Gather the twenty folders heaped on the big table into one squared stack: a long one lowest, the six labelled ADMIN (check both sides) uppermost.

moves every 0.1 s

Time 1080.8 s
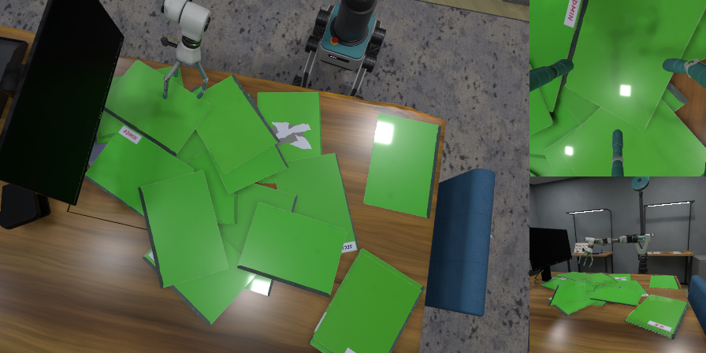C576 R430821406468588466560547564125t500431700i561535699m440534699e475762518

B556527528
B559528529
B561529530
B563530531
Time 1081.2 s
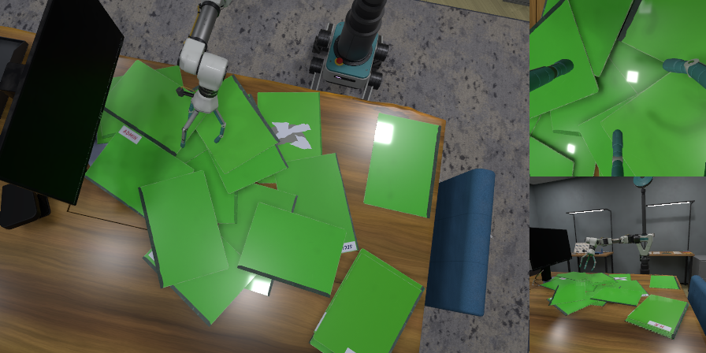C576 R447821362471588463554547570125t500431700i561535699m440534699e482762478

B564531532
B564531532
B562530532
B561529531
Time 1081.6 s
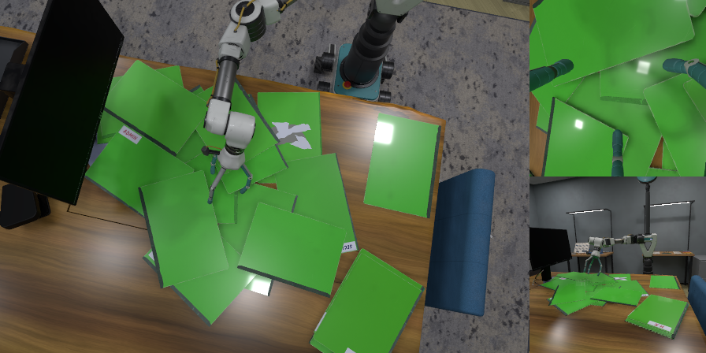C576 R471821315475588461547547575125t500431700i561535699m440534699e494762434

B559528529
B556527528
B552525526
R501499502 B548523524
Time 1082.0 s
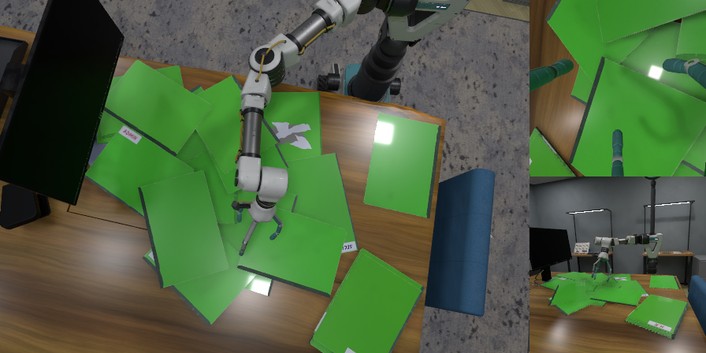C576 R495821276478588459541547578125t500431700i561535699m440534699e508762397

B543520522
B538518519
B532515516
B526512513
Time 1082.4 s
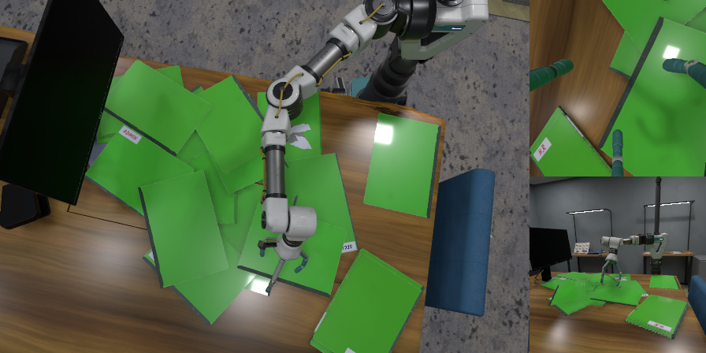C576 R514821251480588457536547581125t500431700i561535699m440534699e520762372

B519509510
B512505506
B506502502
hold
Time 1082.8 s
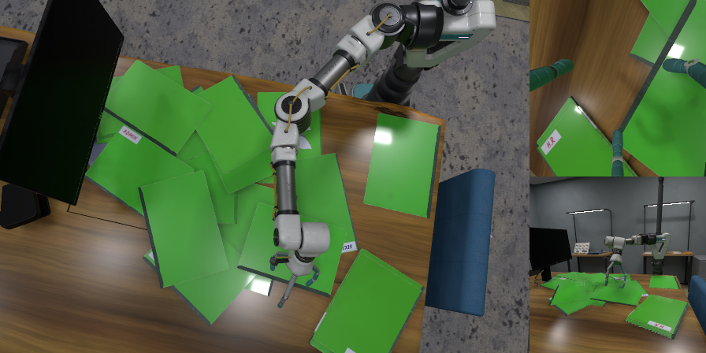C576 R521821242481588457534547581125t500431700i561535699m440534699e524762363

hold
hold
hold
R500512495
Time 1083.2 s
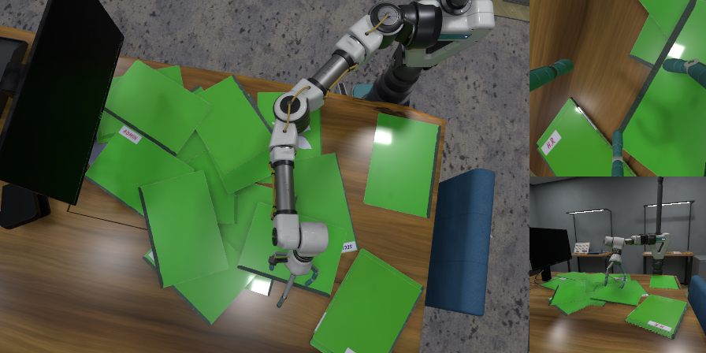C576 R520821242482588457534547581125t500431700i561535699m440534699e524762363

R496526489
R493541482
R492549479
R494547482500497501500
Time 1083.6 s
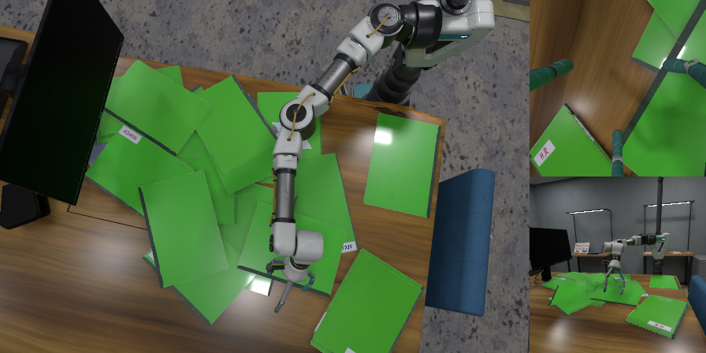C576 R518832237482588457534547582125t500431700i561535699m440534699e530766358

R496541488500495503500
R497531494500493504500
R499523499501492504500
R500513501501494503500
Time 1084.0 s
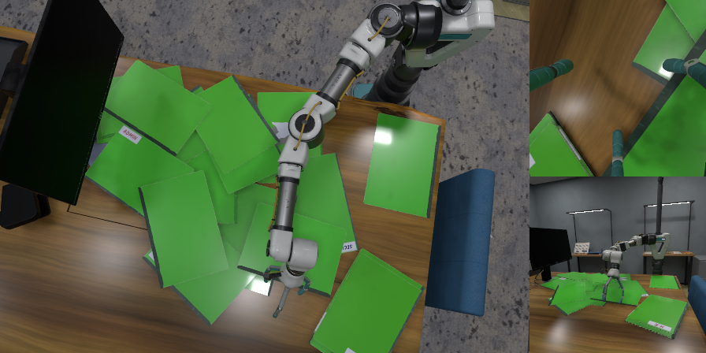C576 R517844233482588457527547584125t500431700i561535699m440534699e536771355

hold
hold
R501500502
hold
hold
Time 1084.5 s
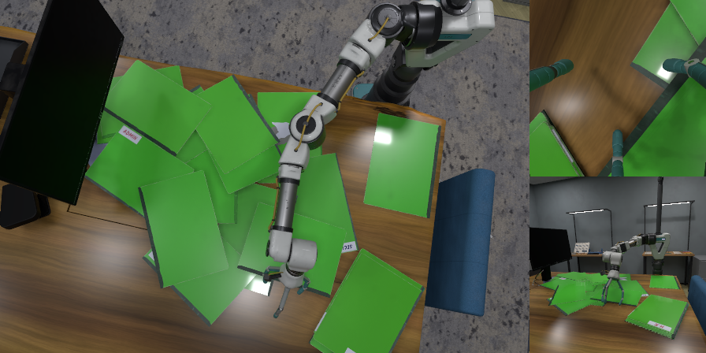C576 R517846233482588457524547585125t500431700i561535699m440534699e536772354

R503499507
R504500513
R505500520499500501500
R505500525
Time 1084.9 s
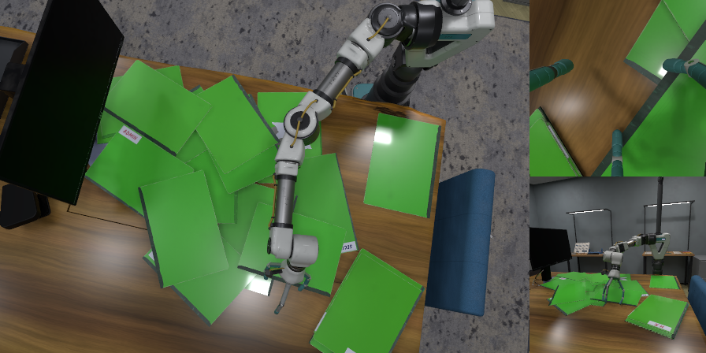C576 R518846237481588456524547585125t500431700i560535699m440534699e532772358

R506500532
R506500537m500501500
R507500540
R506499542m500502501
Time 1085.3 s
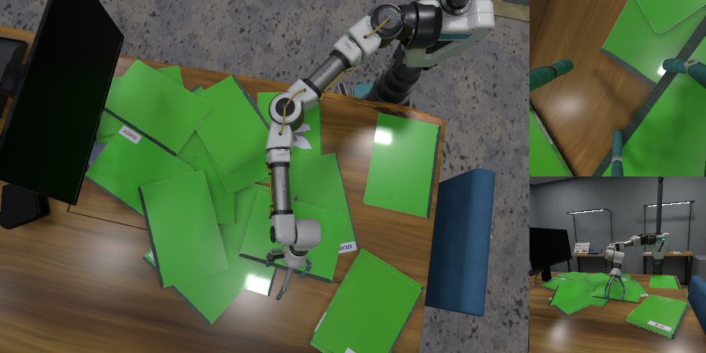C576 R519846249481588456524548584125t500431700i560535699m440534699e521772368

R507500542501500499500
R506500541
R506500538
R505500533
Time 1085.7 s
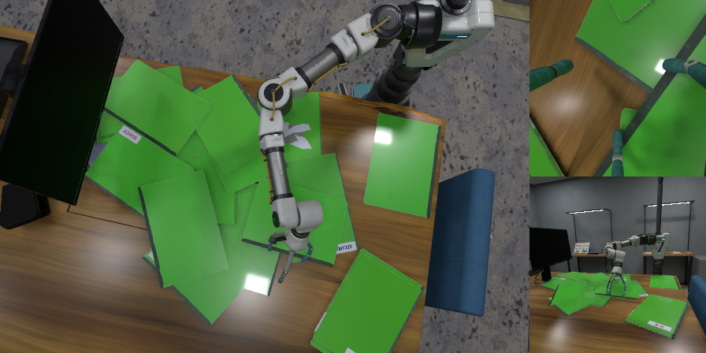C576 R521846262481588456524548585126t500431700i560534699m440535700e512771379

R504500522500500499500m500502499
R503500512
hold
hold
Ri499501500m499500500
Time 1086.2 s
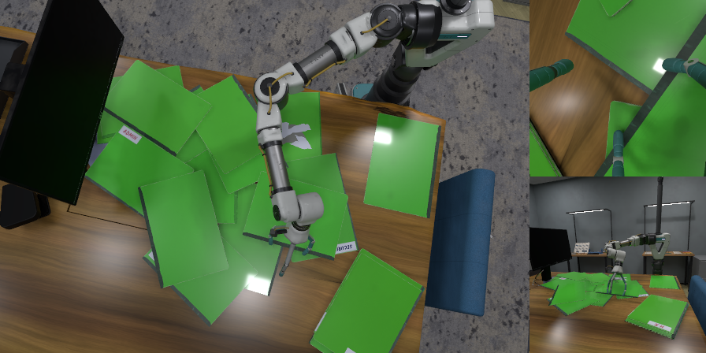C576 R522846266482588456525547585126t500431700i560534699m440536699e510770383

hold
hold
Rm500499500 B499500500
B497500500
Ri500502500 B495500500
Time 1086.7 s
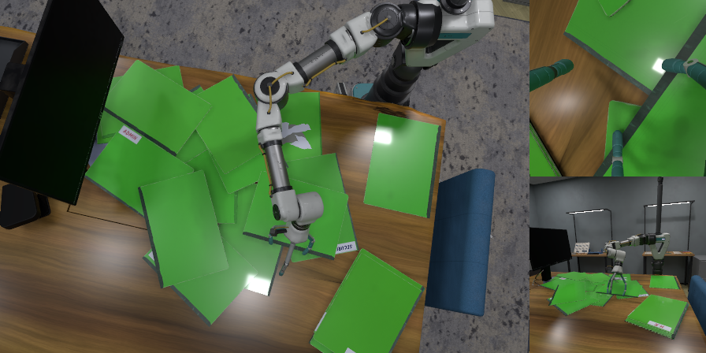C576 R522846267482588456524547585125t500431700i560534699m439535699e510770384

B494501500
B493501500
B492501500
B491501500
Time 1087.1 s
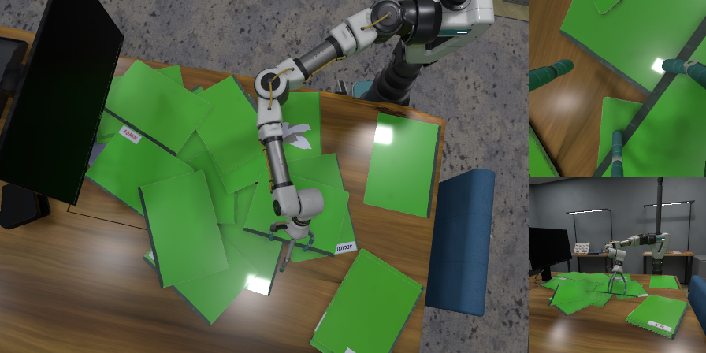C576 R522845270482588456524547585125t500431700i560535699m439534699e510770387

B491502500
Ri500502501 B491502500
B490501500
B490501500
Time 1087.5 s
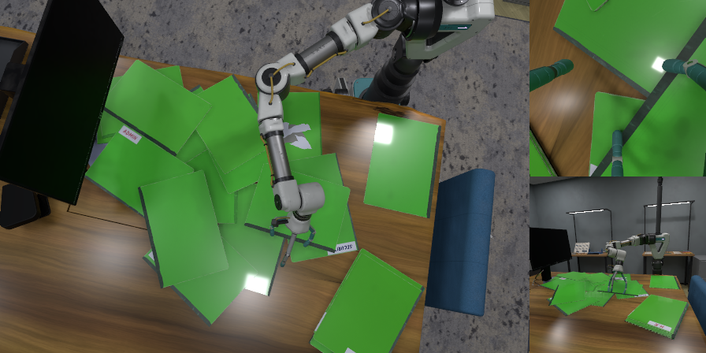C576 R523845274482588456524547585126t500431700i560535700m439534699e511770391

Ri501501500 B490501500
B491501499
Ri501501499 B491501499
Rm501501500 B492501500
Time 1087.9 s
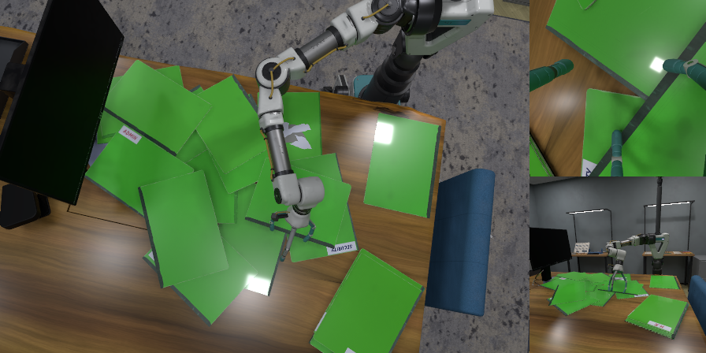C576 R523845278482588456525547585126t500431700i560535700m439533699e511770395

Rm501502500 B494501500
Ri500499500 B495501500
B496501500
hold
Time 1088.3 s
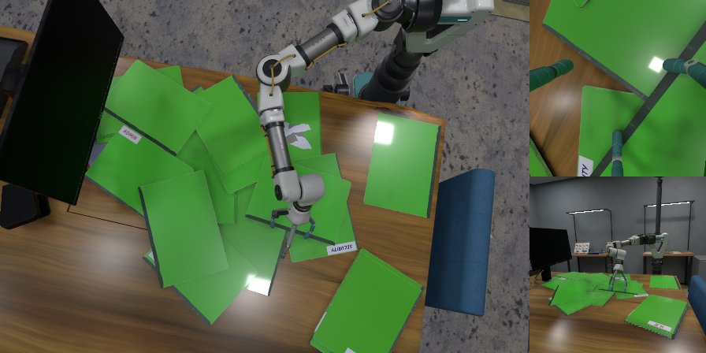C576 R523845281482588456525547585126t500431700i561535700m440534699e511770398

Rm500502501 B498500500
B491501500
Rm500503500 B478503500
B463505499
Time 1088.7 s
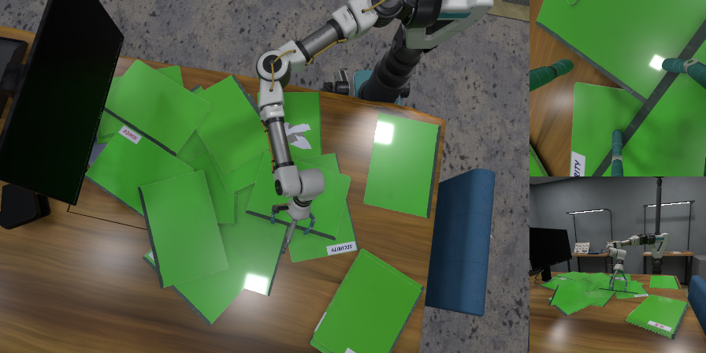C576 R524846287483588456525547585125t500431700i560534700m440534700e512770403

B452507499
B447508499
B448507499
B453506500
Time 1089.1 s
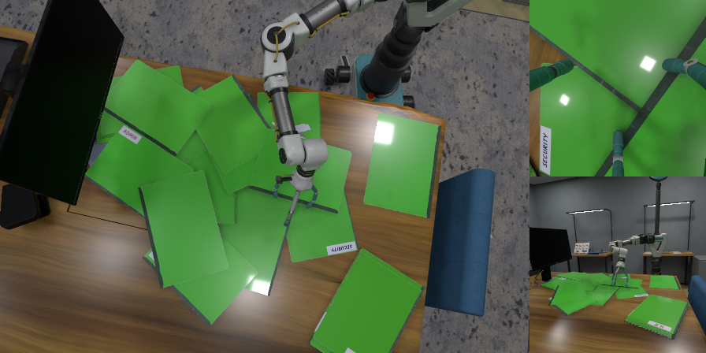C576 R527845310482588456525547584126t500431700i560534700m440536700e515770425

B464505500
R500502500 B479503499
Rm500499500
hold
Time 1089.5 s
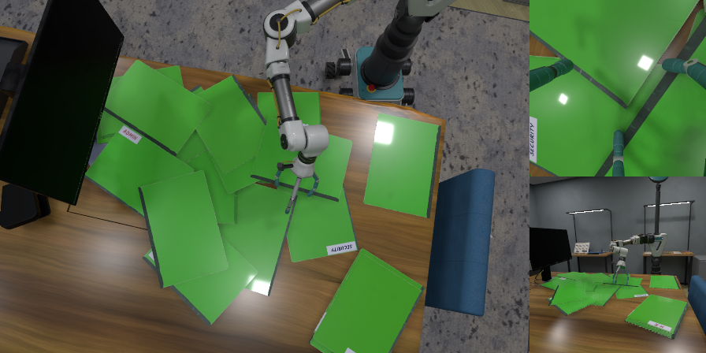C576 R527846318482588456525547584126t500431700i560534700m440536699e516770436

Rm500499500
hold
hold
hold
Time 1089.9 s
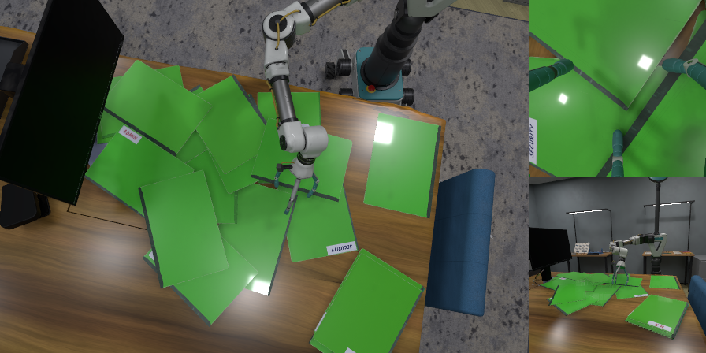C576 R527846318482588456525547585125t500431700i560534700m440535699e516770435

R503499513500500500500
R505498526500499500500
R507498537
R508498542
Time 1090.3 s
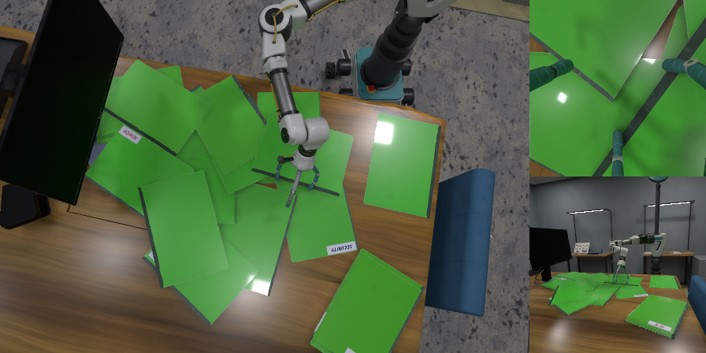C576 R528845326482588456525547585125t500431700i560534700m440534700e513769441

R508499543500500499500
R508500544
R508501545500500498500
R507502544500500498500
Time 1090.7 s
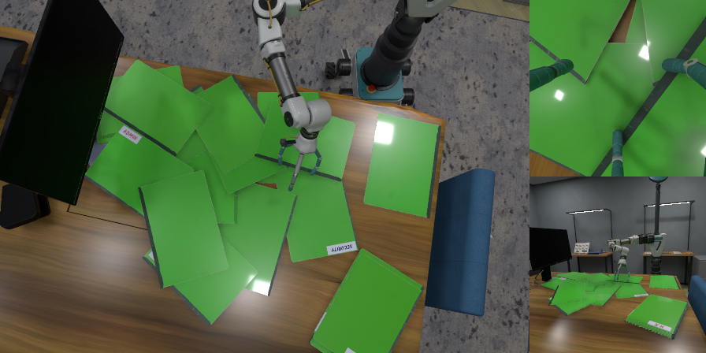C576 R531845340484588455525548584125t500431700i560534700m440534700e508767452

R507503544500500498500
R507503544500500498500
R508503544m500501500
R508503545
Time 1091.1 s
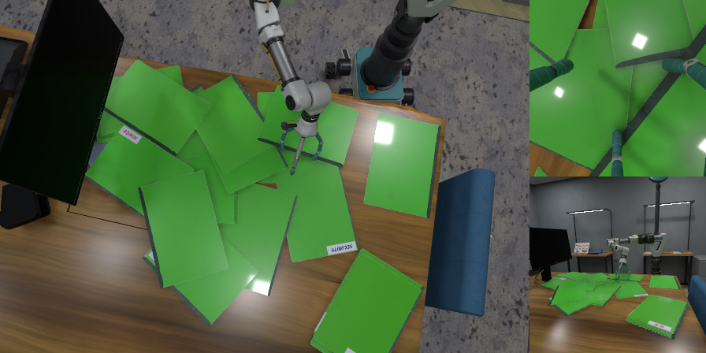C576 R533846355485588455526547584125t500431700i560534700m440534700e504764464

R508503544
R508502544m500502500
R508502544
R508501543m500502500
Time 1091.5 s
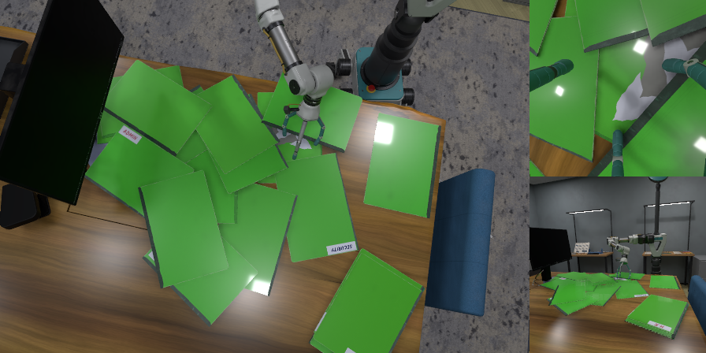C576 R535846370485588455526547584126t500431700i560534700m440535700e503759475

R507499537m500501500
R506496529m499500500
R505485518m500499500
R504472511501501500500
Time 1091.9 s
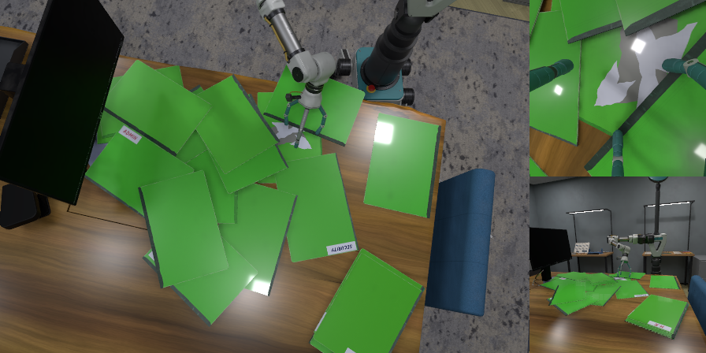C576 R537844379485588455526547584126t500431700i560534700m440535700e502755483

R502454505
R501443501e500496514
R500445500500499500500
R501455499
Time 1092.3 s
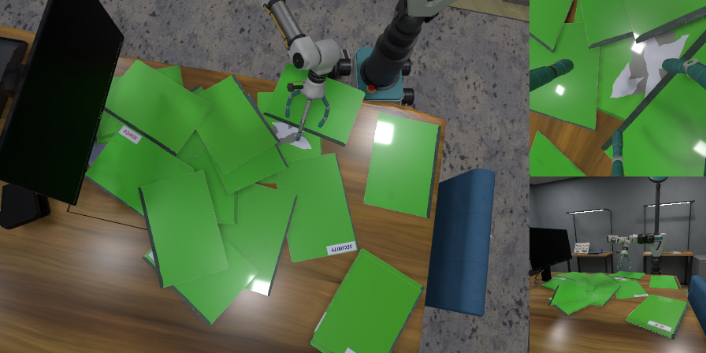C576 R537826379485588455527547584125t500431700i560534700m440535700e502753487

R501473499500499501500
R501487500
hold
hold
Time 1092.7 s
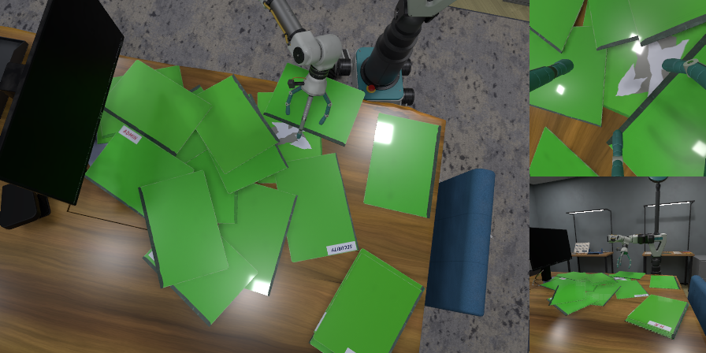C576 R537821379485588455526547584125t500431700i560534700m440535700e502753488

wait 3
R501501501
hold
hold
R504494511t500505500i495498500m505497500
R508488521t500511500i490495500m510495500
R510483527t500511500i490494500m510494500
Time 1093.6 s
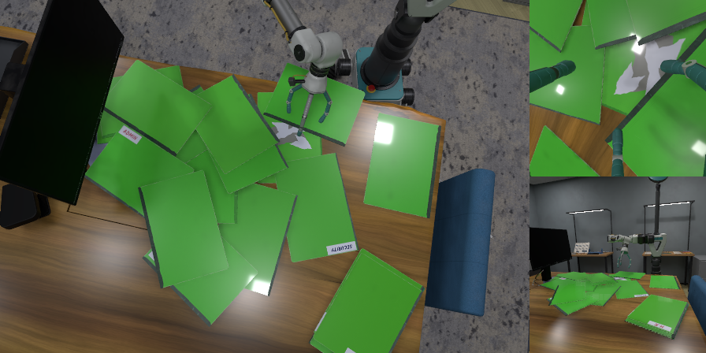C576 R537820382485588455526547584115t500436700i556532700m445532700e503752490

R510483526t500511500i490494500m510494500
R507489517t500512500i490494500m510494500
R504495509t500512500i490494500m510494500
R502498504t500512500i490494500m510494500
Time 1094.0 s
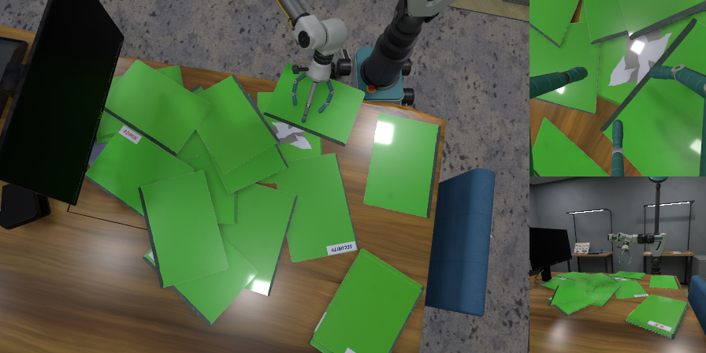C576 R540815388485588455526547584085t500452700i543525700m457525700e503751495

Rt500501500i498499500m502499500
Rt500510498i487493498m513493498
Rt500503500i498499500m502499500
Rt500504500i496498500m503498500
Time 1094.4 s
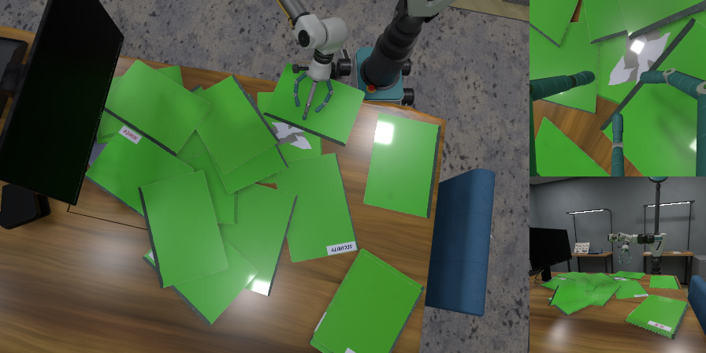C576 R540815388485588455526547584062t500462699i532519699m468519699e503751496

Rm498501501
R505501500500499499500
R512502498500496498500
R523504496500491496500
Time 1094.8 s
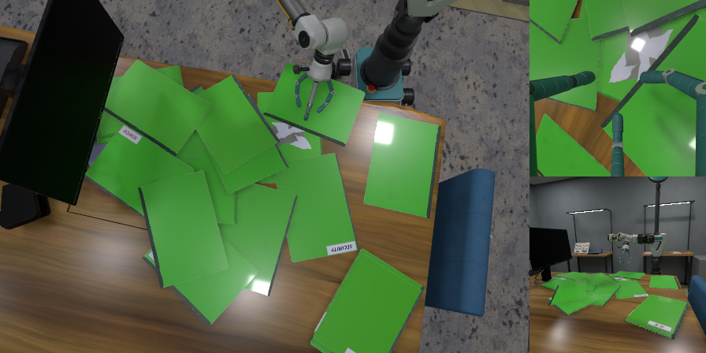C576 R542815388487588455524547585066t500461699i534520699m466520699e503751495

R536505493499486493500
R550505491499481490500
R563504490498477487500
R575501489496474484500
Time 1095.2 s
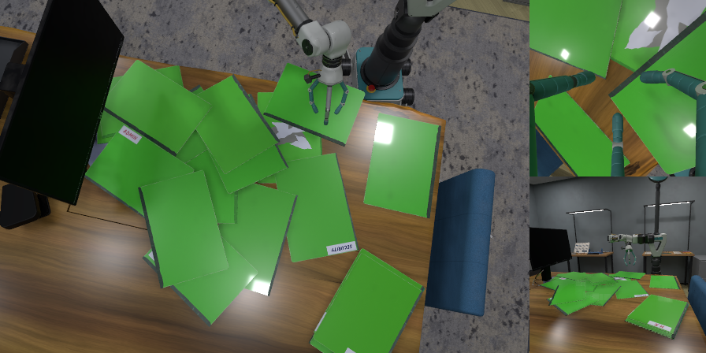C576 R560817385508588454510546588065t500461699i534520699m466520699e503752491

R585496489493471481500
R591489489490470478500
R595480489487471475500
R594471488484473472500
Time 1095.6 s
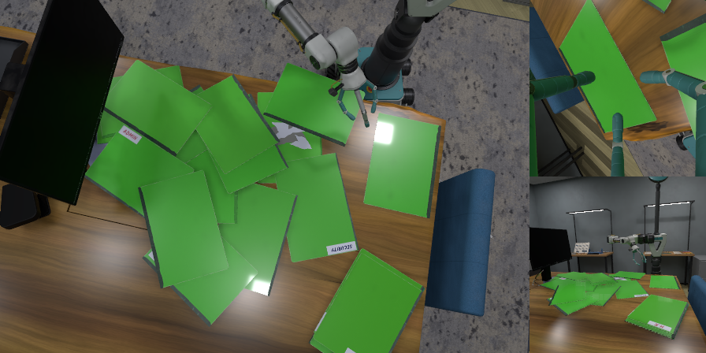C576 R593812381545576454493555583065t500461699i534520699m466520699e502755482

R590462485481477471500
R580455479479483470500
R568452472478490471500
R553454464478498472500
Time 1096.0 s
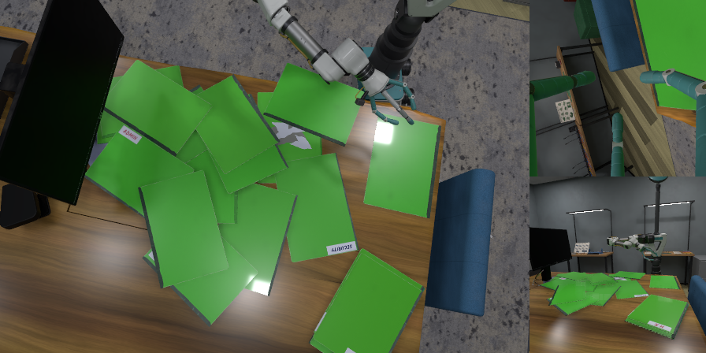C576 R621795373575545451500574567065t500461699i534520699m466520699e503760472

R537460456479506476500
R521469449480513480500
R508479445482518486500e509526471
R499488445485522492500e510527472
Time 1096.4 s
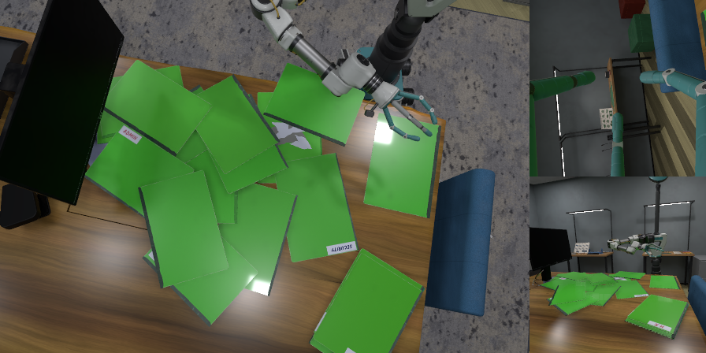C576 R627783355574515435525584548065t500461699i534520699m466520699e505768461

R491497447487526499500e511526472
R485507452491527505500e513526473
R480516459494527509500e514525475
R478524466498525513500e513524478
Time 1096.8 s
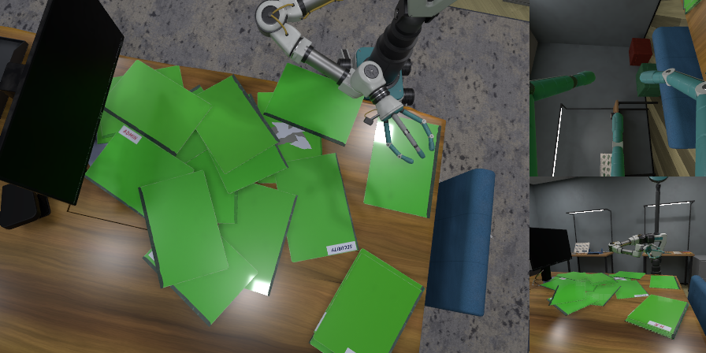C576 R620785337551511415532590530065t500461699i534520699m466520699e510777451

R477532474501524516500e514523479
R478538481505521518500e514521481
R480541489508518520500e513519483
R482542496510515520500e513517485
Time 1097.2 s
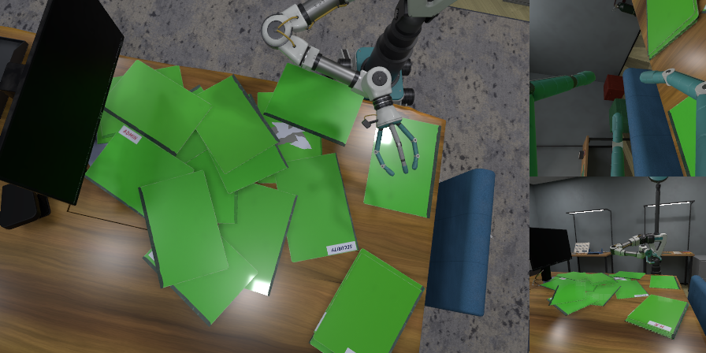C576 R611798330527524407519594529065t500461699i534520699m466520699e515785444

R485542501511512519500e512515487
R488538504511509518500e511513489
R490534506511507516500e509511491
R492528508510505513500e507509493
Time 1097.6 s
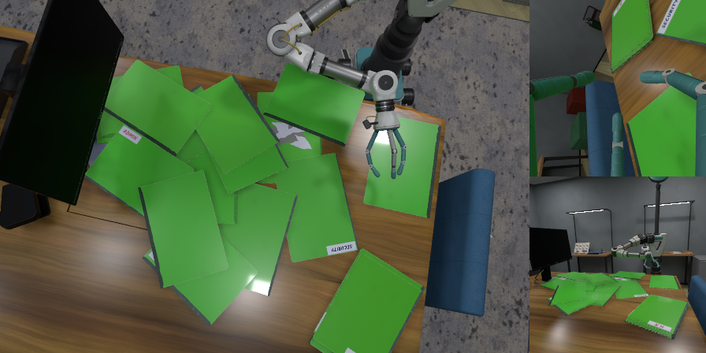C576 R605812331511539409504592540065t500461699i534520699m466520699e519790440

R495522507508504510500
R497515506505503507500
R499508504503501505500
hold
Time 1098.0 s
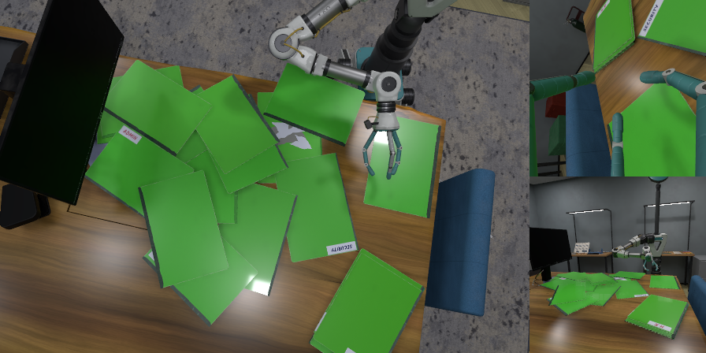C576 R604817333505545411498589545065t500461699i534520699m466520699e521792438

hold
R501501501
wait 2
B498501498
B491503493
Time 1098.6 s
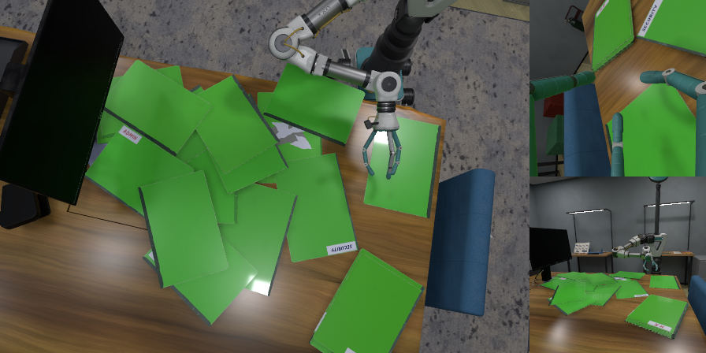C576 R603817333504546411497589546065t500461699i534520699m466520699e521792439

B480506485
B470510477
B461514470
B454517464
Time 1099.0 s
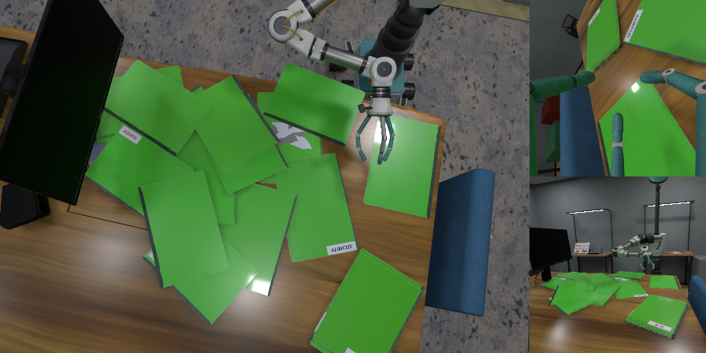C576 R596817348499546411501589546065t500461699i534520699m466520699e521792459

B448519459
B443521455
B439522453
B438522452
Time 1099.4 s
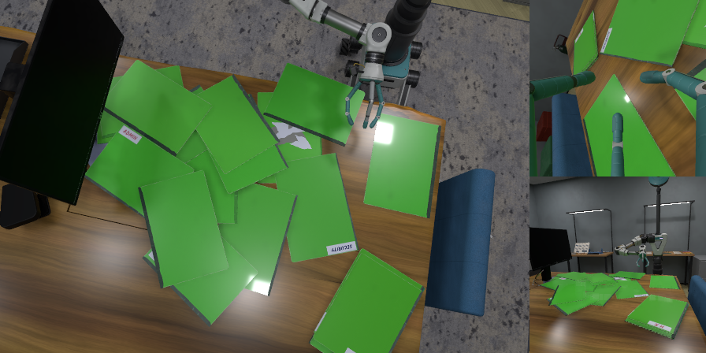C576 R587817381487546412507589545065t500461699i534520699m466520699e527792501

B439522452
B441522453
B444521456
B450518461
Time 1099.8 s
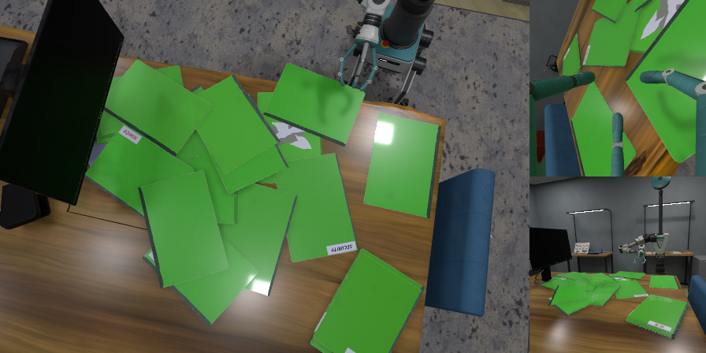C576 R582817418474546415513589544065t500461699i534520699m466520699e539792544

B457515466
B465512472
B474509479
B484506487
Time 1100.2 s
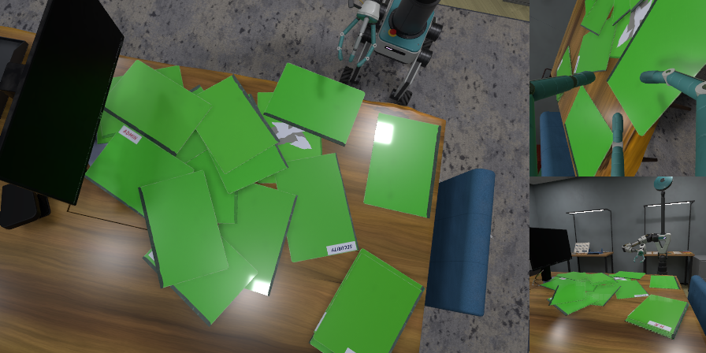C576 R581817440467545417517589542065t500461699i534520699m466520699e550792570

B493502495
hold
hold
hold
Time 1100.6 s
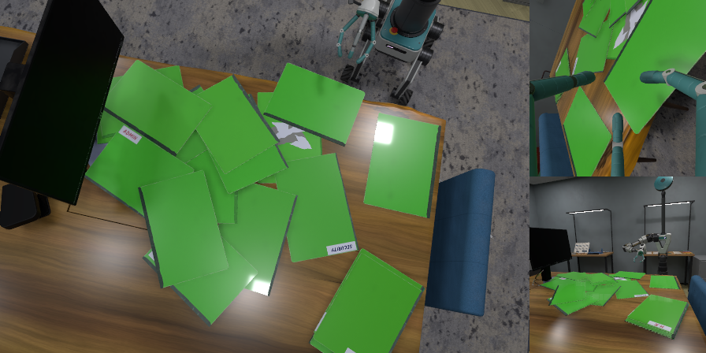C576 R580817442466546418517589542065t500461699i534520699m466520699e551792573

hold
hold
hold
hold
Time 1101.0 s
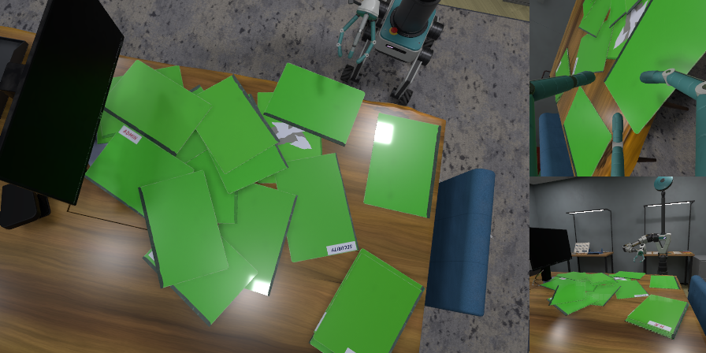C576 R581817442466546418517589542065t500461699i534520699m466520699e551792573

hold
R501512500
R501526500
R500545499
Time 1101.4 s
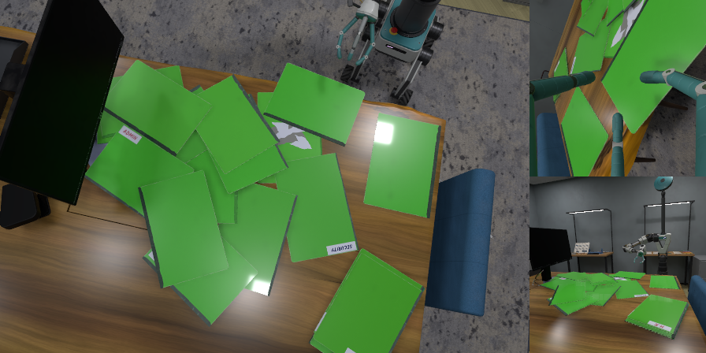C576 R581822442466546418517589542065t500461699i534520699m466520699e551793573

R499557498499501500500
R499561499496501501500
R500559500493501503500
R501554501490500505500
